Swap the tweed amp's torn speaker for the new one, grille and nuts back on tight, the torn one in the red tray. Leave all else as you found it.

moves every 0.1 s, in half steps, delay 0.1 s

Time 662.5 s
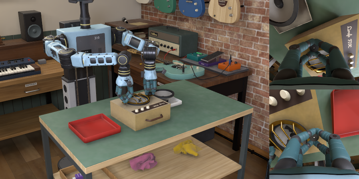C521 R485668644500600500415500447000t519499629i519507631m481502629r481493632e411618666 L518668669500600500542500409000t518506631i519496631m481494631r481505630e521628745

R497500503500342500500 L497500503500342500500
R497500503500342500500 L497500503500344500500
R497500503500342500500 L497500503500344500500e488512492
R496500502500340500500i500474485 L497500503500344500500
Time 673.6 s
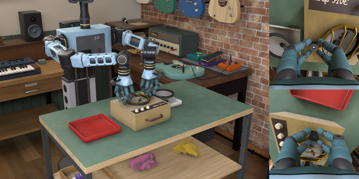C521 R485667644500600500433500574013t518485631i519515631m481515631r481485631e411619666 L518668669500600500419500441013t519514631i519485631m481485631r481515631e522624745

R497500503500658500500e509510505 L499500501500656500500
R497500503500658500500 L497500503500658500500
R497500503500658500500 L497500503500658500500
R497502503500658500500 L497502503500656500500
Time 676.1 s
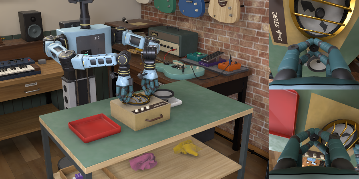C521 R485668644500600500553500585000t519496631i519506631m481502630r481495630e412622666 L518668669500600500421500561000t519505631i519494631m481494631r481506630e523622745

R497500503500342500500 L497500503500344500500t500487493i500519489m500520489r500483490
R497500503500342500500 L497500503500344500500t500485492i500521488m500522487r500481489
R497500503500342500500 L497500503499344499500i500522487m500522487r500480488
R497500503500342500500 L497500503499342499500
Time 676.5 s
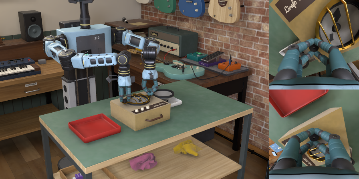C521 R485668644500600500474500597000t519496631i519506631m481502630r481494630e411620666 L518668669500600500401500484000t519504630i519494630m481494631r481505630e522623745

R496500502500342500500 L497500503500342500500e493512496
R496500502500342500500 L497500503500342500500
R497500503500342500500m500480488 L497500503500342500500
R497500503500340500500 L497500503500344500500
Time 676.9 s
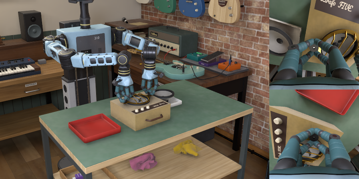C521 R485668644499600500407500537000t519496631i519506631m481501630r481494630e411619666 L518668669500600500453500412000t519504630i519494630m481495631r481505630e522625745

R499500501501340499500 L497500503500344500500
R499500501501340499500 L497500503500344500500
R497500503501342499500m500480487 L497500503500342500500
R497500503500342500500 L497500503500342500500
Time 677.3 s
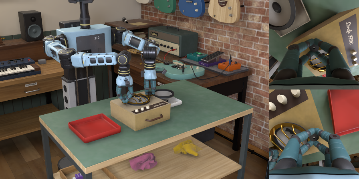C521 R485668644500600500406500466000t519496631i519506631m481502630r481494630e411618666 L518668669500600500523500403000t519505631i519494630m481495631r481505630e522626745

R497500503499342499500 L497500503500342500500e488514492
R497500503499342499500 L497500503500344500500
R497500503500342500500 L497500503500344500500
R497500503500342500500 L497500503500344500500
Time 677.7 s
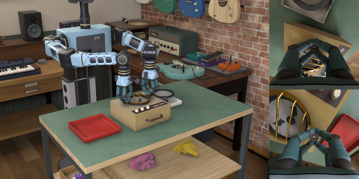C521 R485668644500600500462500408000t519496631i519506631m481502630r481494630e411618665 L518668669500600500587500450000t519505631i519494630m481495631r481505630e521628745

R497500503500342500500 L497500503500342500500
R497500503500340500500 L497500503500342500500
R497500503500340500500 L497500503500342500500
R497500503500348500500 L497500503500350500500
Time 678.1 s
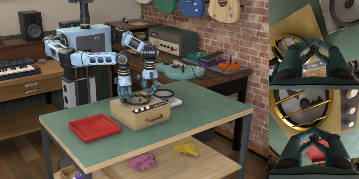C521 R485668644500600500542500409000t519496630i519506631m481501630r481494630e411617665 L518667669500600500596500530000t519505630i519494630m481495631r481505630e520630744

R497500503500388500500 L497500503500390500500
R497500503500432500500 L497500503500434500500
hold
Lt499489495i500515492m500516492r500487493
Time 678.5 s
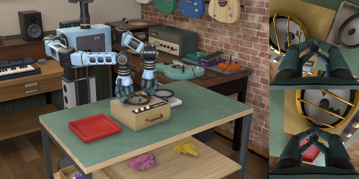C521 R485668644500600500585500448000t519496631i519506631m481501629r481494630e411616665 L518667669500600500564500577000t519504630i519494630m481495631r481505630e518632744

Lt499488494i500517491m500518490r500485492
Lt500489495i500515492m500516492r500487493
Rt500515492i500477486m500481488r500521488
R497500503500502500500t500509495i500484491m500488493r500515492 L497500503500502500500t500494497i500509495m500510495r500492496
R497500503500512500500t500498499i500497497m500502499r500502498 L497500503500510500500t500503499i500499498m500499498r500502499
R497500503500550500500t500490500i500507499m500512501r500493500 L497500503500548500500t500509500i500492500m500492500r500508501
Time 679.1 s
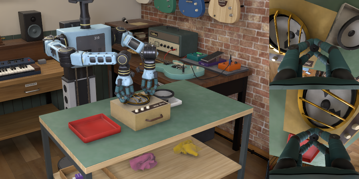C521 R485668644500600500586500449000t519496631i519507631m481501629r481494630e411616665 L518667669500600500563500578000t519505631i519494630m481494631r481505630e518632744

R497500503500594500500t500490501i500508500m500513502r500492501 L499500504500592500500t500509501i500492501m500491501r500509502
R497500503500630500500 L499500504500628500500m500493501r500508502
R497500503500648500500 L500502503500646500500r500505501
R499502501500654500500m500502500 L499502501500652500500r500502500e503484497
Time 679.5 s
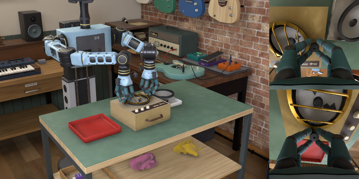C521 R485667644500600500562500422011t519486631i519513631m481513631r481487631e411617665 L518667669500600500586500551011t519514631i519487631m481487631r481513631e519631744

R497502500500656500500e504508504 L499500501500656500500
R497502500500658500500 L499502501500656500500
R497500503500658500500 L497500503500656500500
R497500503500658500500 L499500504500656500500
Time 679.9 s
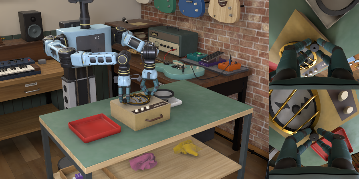C521 R485667644500600500486500401013t519486631i519515631m481515631r481486631e411617666 L518667669500600500596500473013t519514631i519486631m481485631r481515631e520629744

R497500503500658500500 L500500503500656500500
R497502503499658501500 L500502503500656500500
R497502503499658501500 L499502501500656500500
R497502503499658501500 L499500501500658500500
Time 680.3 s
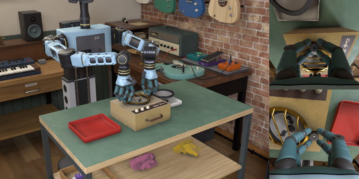C521 R485667644500600500412500452013t519486631i519515631m481515631r481486631e411618666 L518667669500600500537500407013t519514631i519485631m481485631r481515631e521626745

R499500501499658499500 L497500503500658500500
R499500501499658499500 L497500503499656501500
R499500501500658500500 L497500503499656501500
R497502503500658500500 L499500501500656500500e499494501
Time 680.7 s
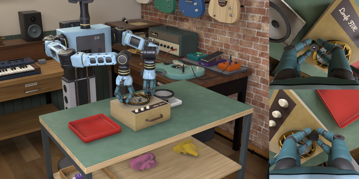C521 R485667644500600500405500532013t519486631i519515631m481515631r481486631e411619666 L518667669500600500458500409013t519514631i519485631m481485631r481515631e522624745

R497502503500658500500 L499502501500656500500
R497502503500658500500 L499502501500656500500
R497500503500658500500 L499500501500656500500
R497500503500658500500 L499500501500656500500
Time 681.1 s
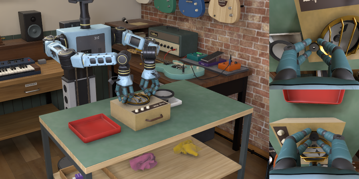C521 R485667644500600500450500587013t519486631i519515631m481515631r481486631e411620666 L518667669500600500409500459013t519514631i519485631m481485631r481515631e522624745

R497500503500658500500 L500500503500656500500
R499502501500658500500 L499502504500656500500
R499502501500658500500e510510507 L499502504499658501500
R499502501500658500500 L497500503499658501500
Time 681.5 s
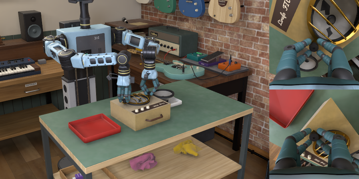C521 R485667644500600500530500595013t519486631i519515631m481515631r481486631e411620666 L518667669500600500408500539013t519514631i519485631m481485631r481515631e522622745

R497502503500650500500 L499500501500650500500
R497502503500612500500 L499500501500610500500
R496500502500568500500 L499502501500566500500
hold
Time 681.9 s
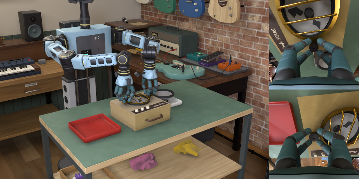C521 R485667644500600500588500547013t519486631i519515631m481515631r481486631e412622666 L518667669500600500461500592013t519514631i519485631m481485631r481515631e523621745

hold
hold
hold
Rt500506500i500496500m500495500r500505500 Lt500494500i500505500m500505500r500495500
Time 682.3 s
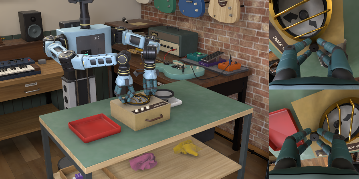C521 R485667644500600500594500535013t519486631i519515631m481515631r481486631e412622666 L518667669500600500473500596013t519514631i519485631m481485631r481515631e523621745

hold
Rt500506500i500495500m500495500r500505500 Lt500494500i500505500m500505500r500495500
Rt500506500i500495500m500495500r500505500 Lt500494500i500505500m500505500r500495500
Ri500495500m500495500r500505500 Li500505500m500505500r500495500
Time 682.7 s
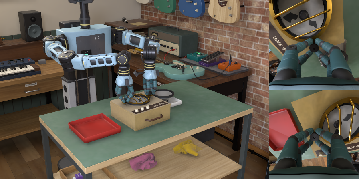C521 R485667644500600500594500535001t519493631i519510631m481510631r481491631e412622666 L518667669500600500473500596000t519507632i519491631m481490631r481510631e523621745

R499502501500492500500i500495500m500495500r500505500 L497500503500492500500i500505500m500505500r500495500
R497502503500454500500t500502499i500499499m500498499r500501499 L497500503500454500500t500496498i500504498m500505498r500496498
R497502503500408500500t500508496i500490495m500489495r500511495 L497500503500410500500t500491495i500512494m500512494r500488494
R497500503500370500500t500513493i500481490m500481490r500519490 L497500503500372500500t500486494i500518491m500518491r500483491
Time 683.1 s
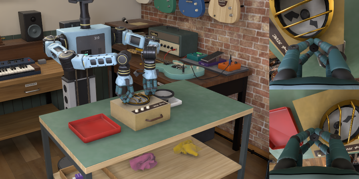C521 R485667644500600500590500544000t519495631i519508631m481507631r481493631e412622666 L518667669500600500464500593000t519505632i519493631m481492632r481507631e523621745

R497500503500352500500r500519490 L497500503500354500500t500485493i500521489m500520489r500481490
R497500503500346500500t499514493i500479489m500481489r500520489 L497500503500346500500t500485492i500523487m500521488r500480488e493512493
R497500503500342500500t499514492i500478487m500481488r500520488 L497500503500344500500t499485491i500524486m500521487r500480488
R497500503501342499500t500515492i500477487m500480488r500521487 L499500501500344500500
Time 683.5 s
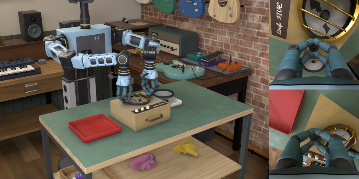C521 R485667644499600500535500594000t519497630i519507631m481503630r481496630e412621666 L518667669500600500410500544000t519503631i519493631m481496630r481503629e523622746

R497500503501342499500 L499500501500344500500
R497500503500342500500 L497500503500342500500
R497500503499342499500 L497500503501342499500r500481489
R497500503499340499500r500522487 L497500503501342499500
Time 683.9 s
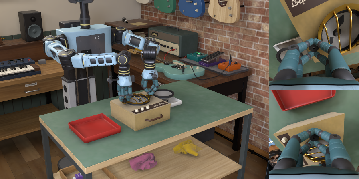C521 R485667644500600500446500584000t519498630i519506630m481503630r481495630e411619666 L518667669500600500411499455000t519503631i519493631m481496630r481503629e522624745

R497500503500340500500 L497500503500344500500
R497500503500340500500 L497502503500344500500
R497500503500342500500 L499502504500344500500
R497500503500342500500 L499502504500342500500
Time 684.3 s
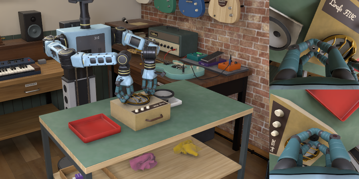C521 R485667644500600500404500527000t519498630i519506630m481503630r481496630e411619666 L518667669500600500462500407000t519502630i519495630m481496630r481503629e522625745

R496500502500342500500 L497500503500342500500
R496500502500342500500 L497500503500342500500e490512490
R497500503500342500500 L497500503500342500500
R497500503500342500500 L497502503500344500500
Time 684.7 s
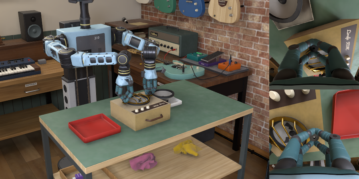C521 R485667644500600500421500439000t519498630i519506630m481503630r481496630e411618666 L518667669500600499551500414000t519502630i519495630m481496630r481503630e521627745

R497500503500342500500 L497500503500344500500
R497502503501340499500 L497502503500344500500
R496502502501340499500 L497502503500342500500
R497500500501340499500 L497500503500342500500
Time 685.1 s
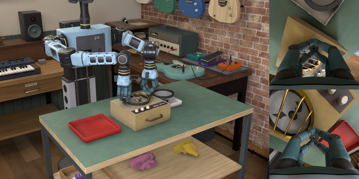C521 R485667644500600500481500402000t519498630i519506630m481503630r481496630e411617665 L518667669500600499595500469000t519502630i519495630m481496630r481503630e521628745

R497500500500342500500 L497500503501342501500
R499500501500342500500 L497500503501344501500m500520488e484514491
R497500503500350500500 L497502503500350500500
R497500503500388500500 L497500503500388500500
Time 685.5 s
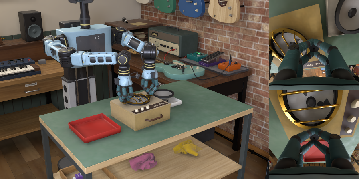C521 R485667644500600500560500420000t519499630i519506630m481503630r481496630e411617665 L518667669500600500587500548000t518502630i519495630m481497630r481503630e519630744

R497500503500432500500
hold
hold
Rt499509496i500485492m500487493r500515492
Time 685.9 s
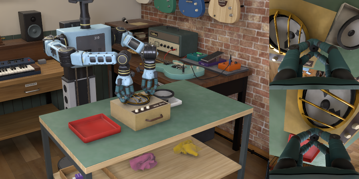C521 R485667644500600500586500449000t519499630i519506630m481503630r481496630e411616665 L518667669500600500563500578000t518502630i519495630m481497630r481503630e518632744

hold
hold
hold
hold
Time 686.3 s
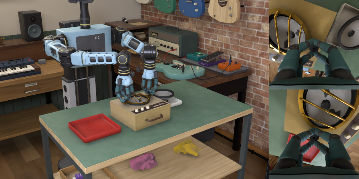C521 R485667644500600500586500449000t519499630i519505630m481503630r481496630e411616665 L518667669500600500563500578000t518502630i519495630m481497630r481503630e518632744

Rt500509495
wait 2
R497496503 L497496503
R497490503 L497490503
hold
Lt500491496i500515492m500513493r500487493
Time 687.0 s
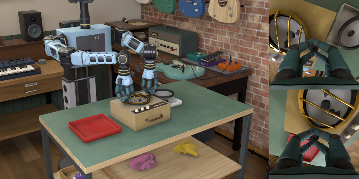C521 R485667644500600500586500449000t519498630i519505630m481503630r481496630e411616665 L518667669500600500563500578000t518502630i519495630m481497630r481503630e518632743

hold
hold
hold
R496490502i500486493m500488493 L497490503r500488493
R496480502t499508496m500488494r500514493 L497482503t500492496i500514493m500512494r500488494
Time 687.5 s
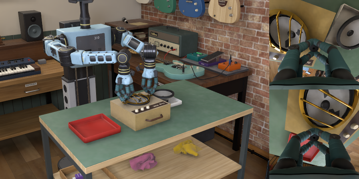C521 R485666644500600500586500449000t519498630i519505630m481503630r481496630e411616665 L518666669500600500563500578000t519502630i519495630m481497630r481503630e518631743

R490472507i500487494m500489494 L493474510r500489494
R483472517r500513493 L486472520t500493496i500513493m500511494
R466480536i500488494 L476480543e529494528
R449494554m500490495 L465492563e544498547
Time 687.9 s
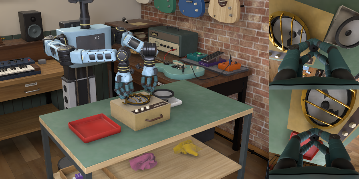C521 R484663645500600500586500449000t519499630i519505630m481503630r481496630e410614665 L518663670500600500563500578000t519502630i519495630m481497630r481503630e519631744

R441514562r500512494 L460514575i500514493m500512494e553496561
R441532562t500509496i500486493m500488494r500514493e438530475 L457534575t499491496i500515492m500514493r500487493e550496561
R455550548t500510495i500484492m500486492r500516492 L466552559t499490495i500517491m500515492r500485492e538496550
R470560532t500511494i500483490m500484491r500517490 L477560539t500489494i500518490m500516491r500484491e522506535
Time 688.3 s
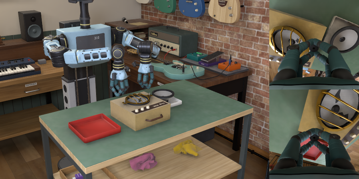C521 R477663653500600499586499449000t519499630i519505630m481503630r481496630e401616660 L513663679501600499563500578000t519502630i519495630m481497630r481503630e526631752

R485554516 L489554520e509508517
R493542507t500507497i500488494m500489495r500512494 L496542510r500485491e503508508
R496526504t500505497i500489495m500491496r500511495 L497526506t499493497i500513494m500511495r500490495
Rt499507497i500487494m500489495r500512494
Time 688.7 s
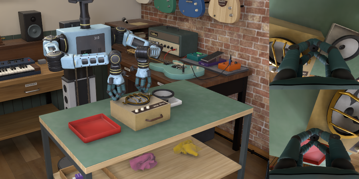C521 R473671657500600500586500449000t519499630i519506630m481503630r481496630e397621659 L510671683500600500563500578000t519502630i519495631m481496630r481503630e529632756

Rm500489494 L497506503
Rt499505497i500490495m500491495r500510495 Li500512494
Rt500504497i500492496m500493496r500508496 Lt500494497i500511495m500509495r500491496
Rt500508496i500488494m500489494r500512494 Lt500493496i500512494m500510494r500490495
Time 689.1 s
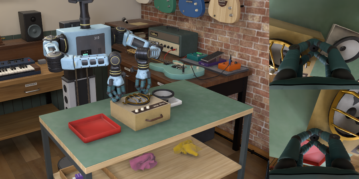C521 R473672657500600500586500449000t519498630i519505630m481503630r481496630e397621659 L510672684500600500563500578000t519502630i519496631m481497630r481503630e529632757

Ri500487494m500488494r500513493
Rt500510496i500485493m500486493r500515492
Rt500512494i500483491m500484491r500517490 Lt500502499i500497500m500498499r500503500
Rt499510494i500484491m500485492r500516491 Lm500499499
Rt499512494i500482490m500483491r500517490 Lt499503499r500503500
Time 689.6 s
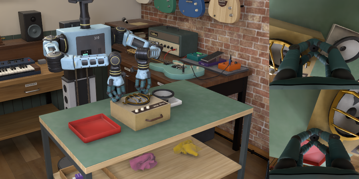C521 R473672657500600500586500449000t519498630i519505630m481503630r481496630e397621659 L510672684500600500563500578000t519502629i519495631m481497629r481503630e529632757

Lt499503500i500497500m500500499r500503500
Rt500511494 Li500497500r500503500
Rt500506496i500487494m500489494r500512494 Lt499501501i500497500m500502498r500503500
Ri500488494 Lt499498501i500497500m500504498r500503500
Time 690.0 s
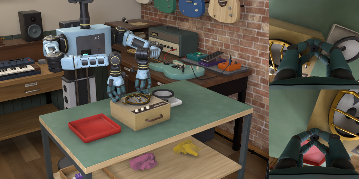C521 R473672657500600500586500449000t519499630i519505630m481503630r481496630e397621659 L510672684500600500563500578000t518506629i519492630m481495628r481508630e529632757

Rt500511494i500482490m500483490r500517490 Lt500496501i500496500m500505498r500504500
Rt500510495 Lt501494500i500496500m500506498r500504500
Lt501494499i500495501r500505501
Ri500484491m500485492r500516491 Lt501496498i500495501m500503500r500505501
